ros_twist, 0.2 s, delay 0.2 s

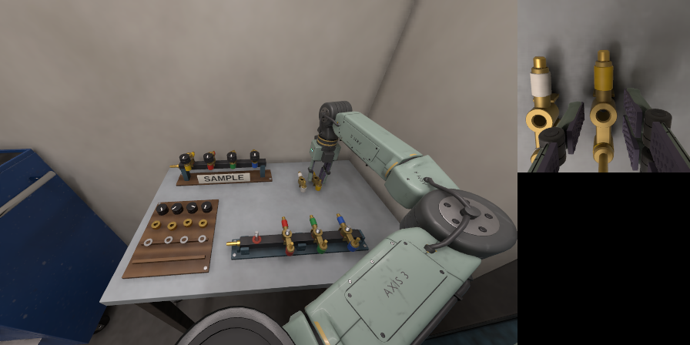R 648 -389 29, 0 1 -100, -27 -96 -1, 36. Base. Camera 237 -26 468, 73 -23 -64, -30 -95 0

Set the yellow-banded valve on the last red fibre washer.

twist: {linear: {x: 0.000, y: 0.000, z: 0.000}, angular: {x: 0.00, y: 0.00, z: 0.00}}
gripper: {position: 0.036}
cmd_vel: {linear: {x: 0.000, y: 0.000}, angular: {z: 0.00}}
